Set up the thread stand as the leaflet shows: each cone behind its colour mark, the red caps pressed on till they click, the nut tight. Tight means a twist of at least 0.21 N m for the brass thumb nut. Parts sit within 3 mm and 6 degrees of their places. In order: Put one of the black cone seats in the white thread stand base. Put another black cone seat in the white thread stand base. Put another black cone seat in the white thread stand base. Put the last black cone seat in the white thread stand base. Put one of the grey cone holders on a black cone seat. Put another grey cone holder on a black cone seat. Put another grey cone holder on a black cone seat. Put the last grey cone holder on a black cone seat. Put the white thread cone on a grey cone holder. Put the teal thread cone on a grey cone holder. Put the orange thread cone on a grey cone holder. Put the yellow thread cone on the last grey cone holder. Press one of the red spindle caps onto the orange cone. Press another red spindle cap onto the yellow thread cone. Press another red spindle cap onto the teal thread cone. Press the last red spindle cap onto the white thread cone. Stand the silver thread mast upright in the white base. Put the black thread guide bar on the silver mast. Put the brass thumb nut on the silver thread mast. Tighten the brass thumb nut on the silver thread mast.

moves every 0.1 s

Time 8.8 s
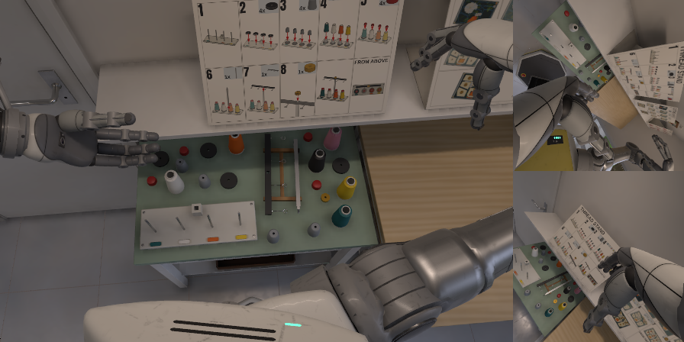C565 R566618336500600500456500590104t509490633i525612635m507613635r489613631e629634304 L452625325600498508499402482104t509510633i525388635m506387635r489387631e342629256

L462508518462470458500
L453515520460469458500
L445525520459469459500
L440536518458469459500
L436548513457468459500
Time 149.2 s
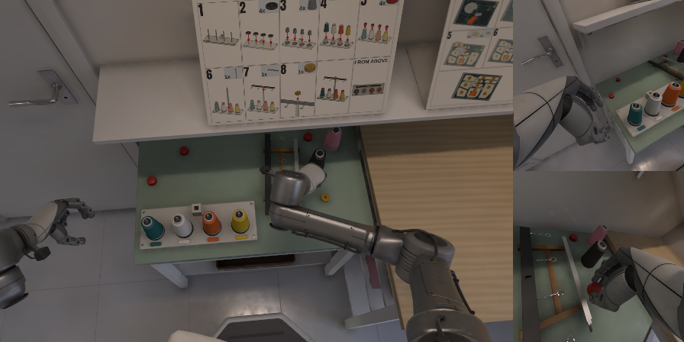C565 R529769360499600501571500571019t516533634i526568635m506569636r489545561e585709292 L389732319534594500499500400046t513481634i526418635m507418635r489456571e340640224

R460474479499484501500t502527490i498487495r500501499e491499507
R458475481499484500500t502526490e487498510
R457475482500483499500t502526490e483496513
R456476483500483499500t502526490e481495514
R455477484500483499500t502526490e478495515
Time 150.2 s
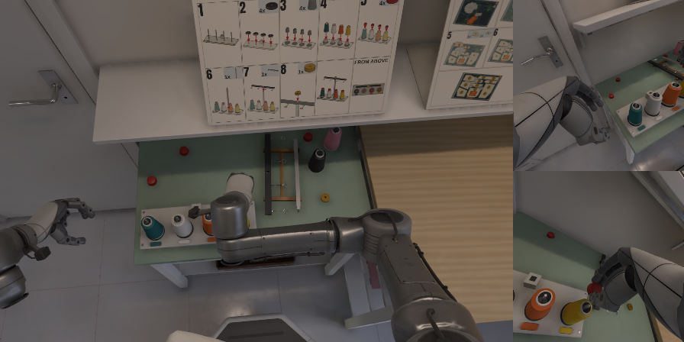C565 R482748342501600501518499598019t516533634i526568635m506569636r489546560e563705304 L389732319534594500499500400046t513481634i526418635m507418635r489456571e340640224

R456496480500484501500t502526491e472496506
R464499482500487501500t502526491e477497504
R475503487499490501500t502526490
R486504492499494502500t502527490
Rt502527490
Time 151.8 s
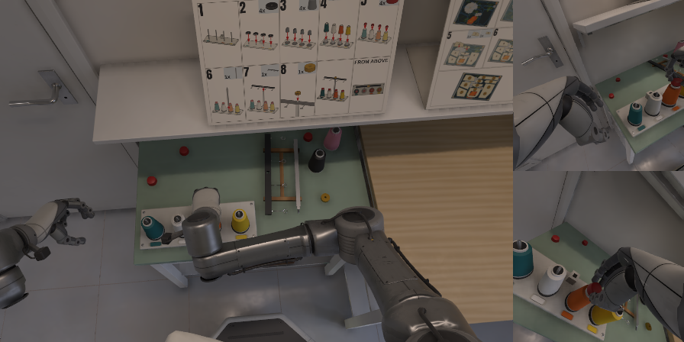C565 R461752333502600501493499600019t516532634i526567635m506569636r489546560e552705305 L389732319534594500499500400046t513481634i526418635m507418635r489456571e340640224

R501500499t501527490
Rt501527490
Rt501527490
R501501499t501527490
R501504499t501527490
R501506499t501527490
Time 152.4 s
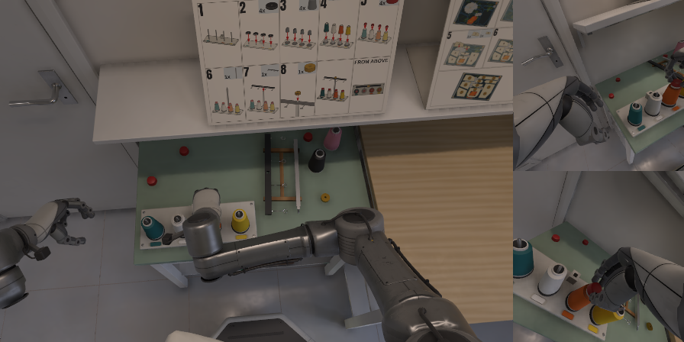C565 R461753333502600501492499600019t516532634i526567635m506569636r489546560e552705304 L389732319534594500499500400046t513481634i526418635m507418635r489456571e340640225

R501507499t501527490
R501507499t501527490i498488496
Rt501527490
R501505499t501527490
R501502499t501527490
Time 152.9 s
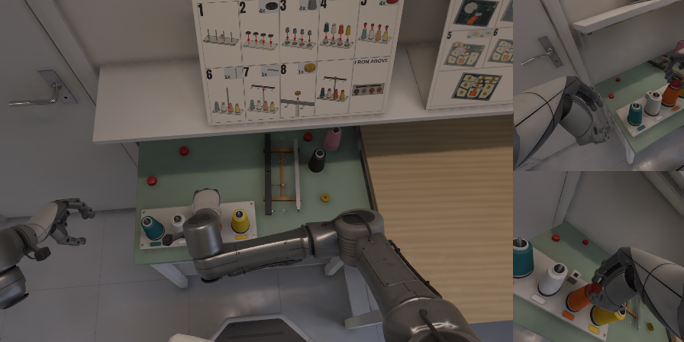C565 R461754334502600502493499600020t516532634i526567635m506569635r489546560e551705304 L389732319534594500499500400046t513481634i526418635m507418635r489456571e340640225

R501500499t501527490
R501497499t501527490e499497503
R501496499t501527490
Rt501527490
Rt501527490
Rt501527490
Rt500527490
R501497499t500527490
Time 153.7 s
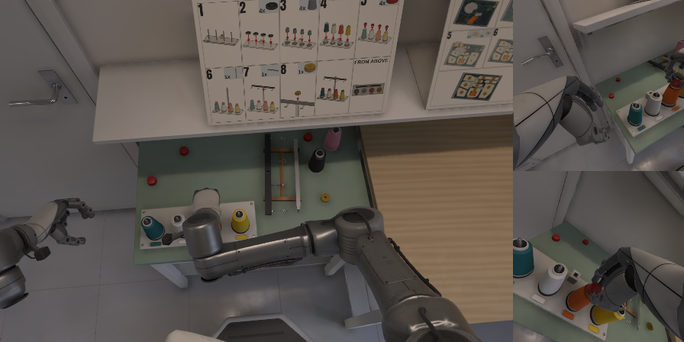C565 R461753333502600501493499600019t516532634i526567635m506569636r489546560e552705305 L389732319534594500499500400046t513481634i526418635m507418635r489456571e340640224

R501496499t500527490
Rt500527490
Rt500526490
Rt500527490
Rt500527490
Rt500526490
Rt500514496i499494498m500492497
R501498499t500500501i500499500m500499500
R501499499t500499500i500501500m500501500
hold
Rt500500499i500501500m500501500
Ri500501500m500501500
Rt499496500i500505500m500505500r500500501
Ri500506500m500505499r500498505
Ri500504500r500499506
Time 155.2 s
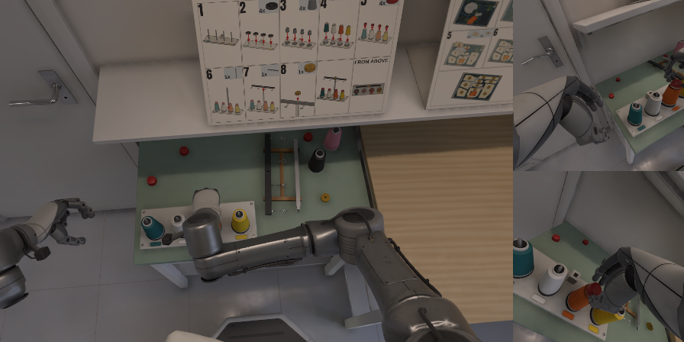C565 R461753333502600501493499600028t515528634i526572635m506573636r489546561e552705305 L389732319534594500499500400046t513481634i526418635m507418635r489456571e340640224

Rr500499506
R501495499t500498500i500502500m500502500r500499506
R501487500
R506483504r500499503
R514487511
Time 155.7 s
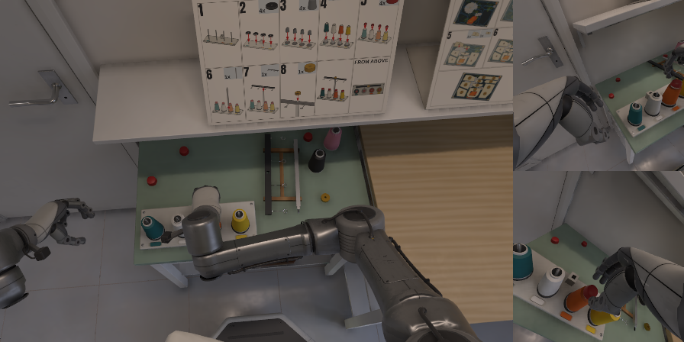C565 R462749334502600501492499600036t514525634i526576635m506577635r489544570e552704306 L389732319534594500499500400046t513481634i526418635m507418635r489456571e340640225

R522495520501499500500r500500501e521491509
R531504529501499501500e529490509
R536510534501500501500e533491506
R537513535e532492504
R536514535501500501500e530492502
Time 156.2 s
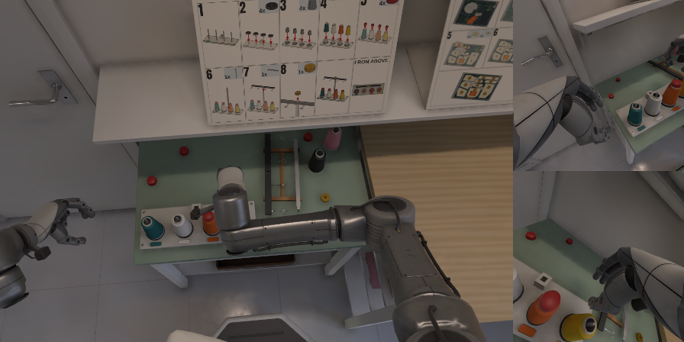C565 R478752350502600502492498600036t514525634i526577635m506577635r489544571e568699309 L389732319534594500499500400046t513481634i526418635m507418635r489456571e340640224

R536515535e527492501
R536516535e524493500
R536517535502501500500e520493500
R536517535
R536516535501501501500
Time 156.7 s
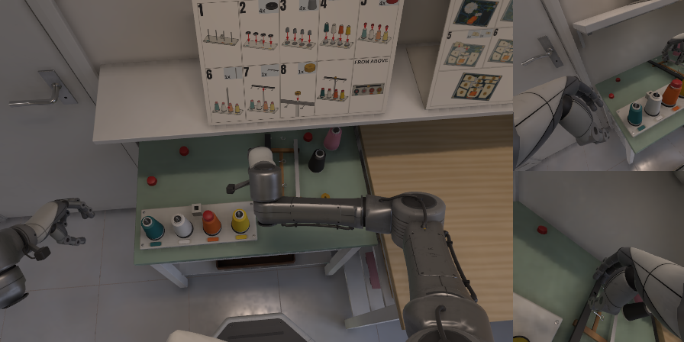C565 R497761370502600504492496600036t514525634i526577635m506577635r489544571e580695309 L389732319534594500499500400046t513481634i526418635m507418635r489456571e340640224

R536515535
R536514536501501500500e508493503
R536514536500501500500e505492505
R537513536e503492505
R537511536e501493505
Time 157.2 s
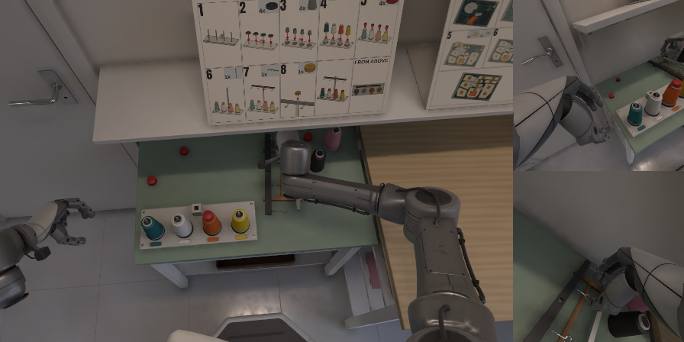C565 R515769387501600503494497600036t514525634i526577635m506577635r489544571e585691311 L389732319534594500499500400046t513481634i526418635m507418635r489456571e340640224

R537510536500500501500e498493507
R537509535499500501500
R536508534499499500500
R530507529499499500500
R521507520
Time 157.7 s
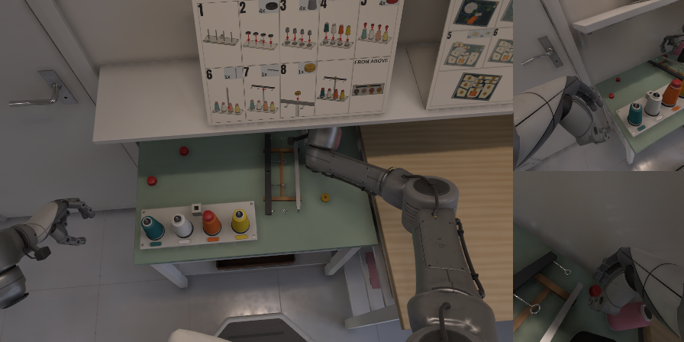C565 R536775408501600500493500600036t514525634i526577635m506577635r489544571e583687315 L389732319534594500499500400046t513481634i526418635m507418635r489456571e340640224

R513505511500500501500
R506501504
hold
hold
hold
hold
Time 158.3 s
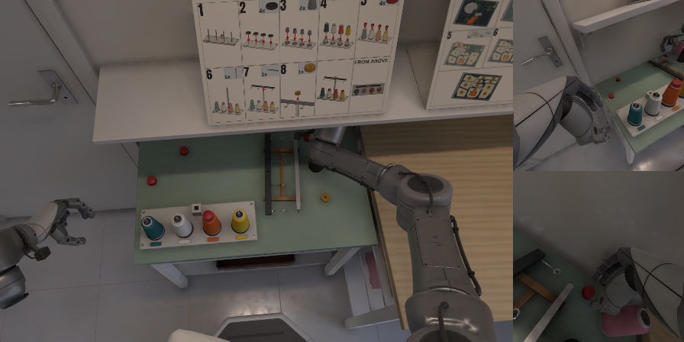C565 R539776411500600500493500600036t514525634i526577635m506577635r489544571e580687316 L389732319534594500499500400046t513481634i526418635m507418635r489456571e340640224

R500500498
hold
hold
hold
R500506499
R499513498t500501500i500499500m500498500
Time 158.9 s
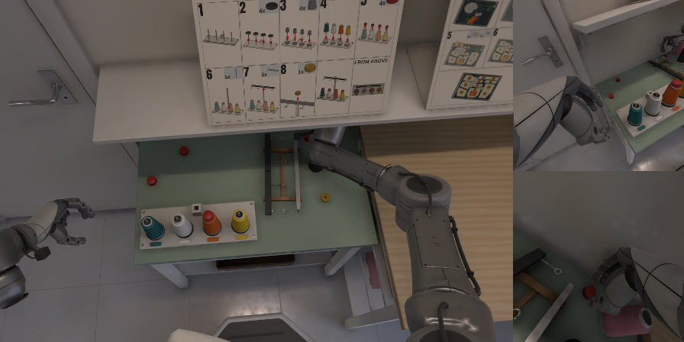C565 R539778411500600500493500600036t514525634i526577635m506577635r489544571e579688315 L389732319534594500499500400046t513481634i526418635m507418635r489456571e340640224

R499515498t501504500i500495500m500495500
R500512499t501508500i500492500m500492500
R501507499t502510500i500490500m500490500
Rt502510500i500495500m500495500
Rt500499500i499500500m500499500
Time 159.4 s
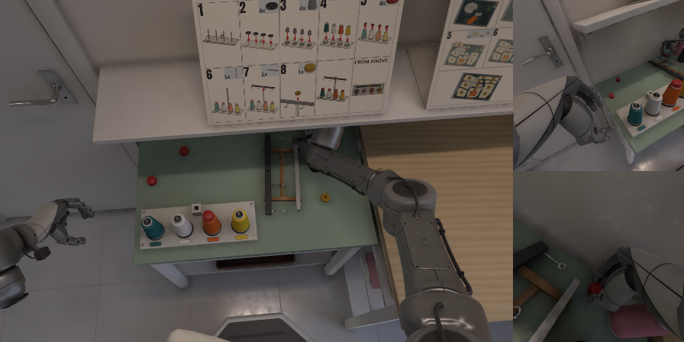C565 R538783411500600500492500600022t515531635i526568636m506570636r489544571e574691315 L389732319534594500499500400046t513481634i526418635m507418635r489456571e340640224

Rt501509497i499496498m500495497r500500499
Rt502520493i498490496m500489495r500500497
Rt503528490i498486496m500486494
Rt503527490i498488496r500500497
Rt503527490i498487496m499486494r500500497
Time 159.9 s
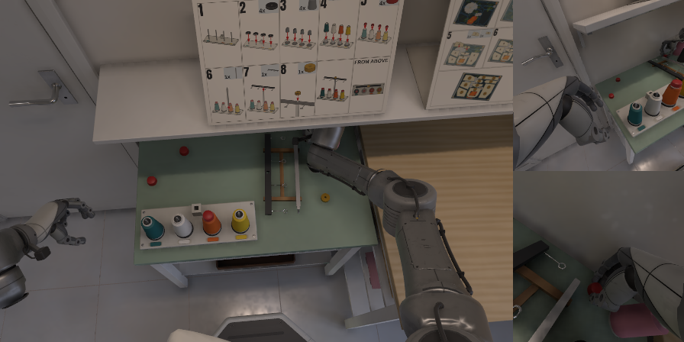C565 R538783411500600500493500600020t516532634i526567635m507569635r489544568e574691315 L389732319534594500499500400046t513481634i526418635m507418635r489456571e340640224

R501498498t502523492i498489497m499487495r500500497
R500490497t501518495i498492498m499489496r500500497
R497480493501500500500t501518495i498491497r500501497e518490502
R487475481502500501500t501519494i498490497r500501497
R478474469502501501500t502523492i498489496m500488495r500501497
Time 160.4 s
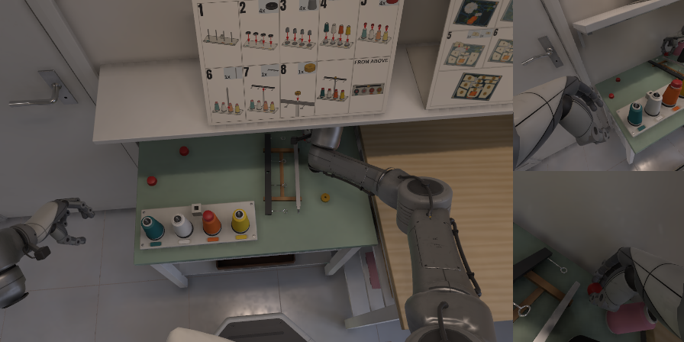C565 R535776407500600502493498600020t516532634i526567635m506569635r489545563e583689314 L389732319534594500499500400046t513481634i526418635m507418635r489456571e340640224

R473477461502501502500t502526491i498488496m500486494
R470481458502501502500t502527490i498487496r500501498
R469485456t502526490r500502499e509507490
R469486456500500501500t502526490e505505493
R470485456t502526490i498487495e502505495
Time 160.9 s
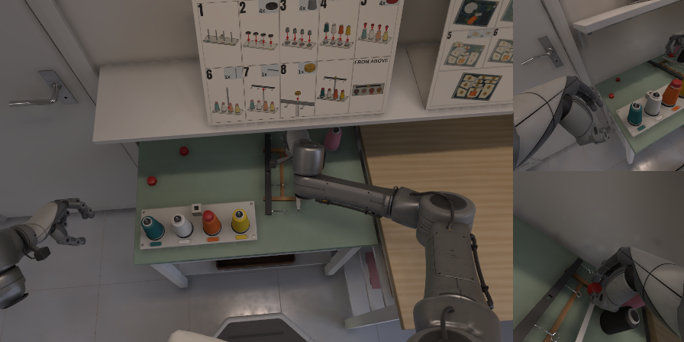C565 R519766386498600506495494600019t516533634i526567636m506569636r489547560e592692307 L389732319534594500499500400046t513481634i526418635m507418635r489456571e340640224

R470483455499499500500t502525490
R471481456498498499500t502525490m500485493
R471480456497498499500t502526491
R471480456497499498500t502526491e489503503
R471480457497499498500t502526491i498488496e485503505
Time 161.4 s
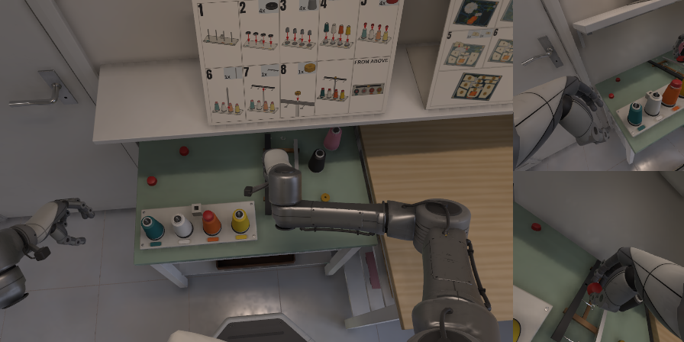C565 R503756362499600503493496600019t516532634i526567635m507569635r489547560e590695305 L389732319534594500499500400046t513481634i526418635m507418635r489456571e340640224

R470481457t502526491e481507503
R470483457498499499500t502526491e477510501
R469485457498499499500t502526491e472511500
R470489460498500499500t502526491e470512499
R477495469t502526491e475511498
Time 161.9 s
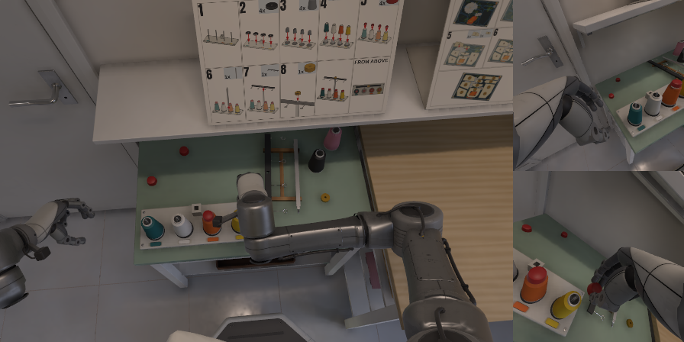C565 R488748342500600501492499600019t516532634i526567635m507569635r489547560e578700305 L389732319534594500499500400046t513481634i526418635m507418635r489456571e340640224

R485500480t502526491
R493502489t502526491
Rt501519494i498492497m499489495
Rt500518495m499489496
Rt501518495i498492498
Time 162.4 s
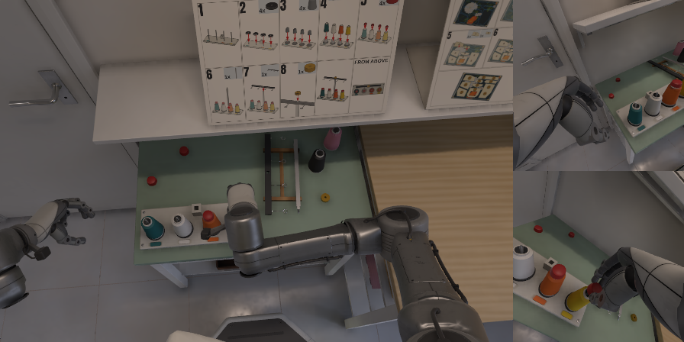C565 R483748335500600500492500600020t516532634i526567635m507569635r489547560e574703304 L389732319534594500499500400046t513481634i526418635m507418635r489456571e340640225

Rt501519494m500490496
Rt501519494
Rt501519494
R500503500501500499500t500519494
R500507500t500518494
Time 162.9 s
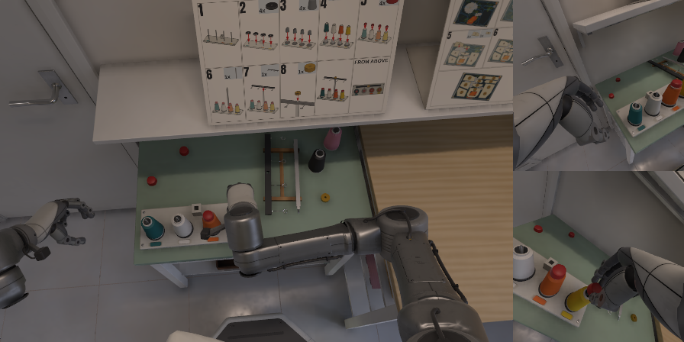C565 R482748335501600500492500600020t516532634i526567636m507569635r489547560e573703304 L389732319534594500499500400046t513481634i526418635m507418635r489456571e340640224

R500507500501500499500t500518494
R501506499t500518494
R501504499t500519494
Rt500519494
Rt500519494
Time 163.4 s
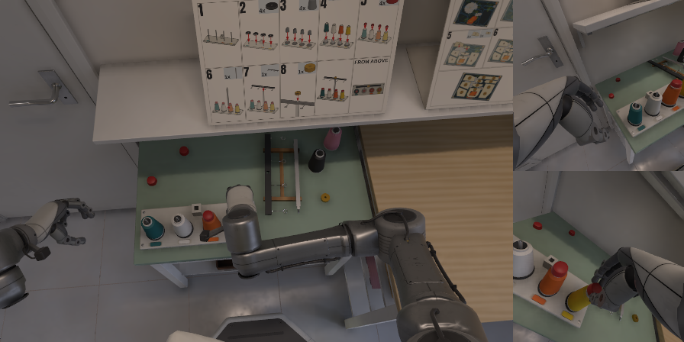C565 R482752335502600501492499600020t516532634i526567636m507569635r489547560e572704304 L389732319534594500499500400046t513481634i526418635m507418635r489456571e340640224

Rt500519494
Rt500519494
R501502499t500519494
R501505499t500519494
R501507499t500519494
R501507499t500519494
Rt501522493i498491497m499489496
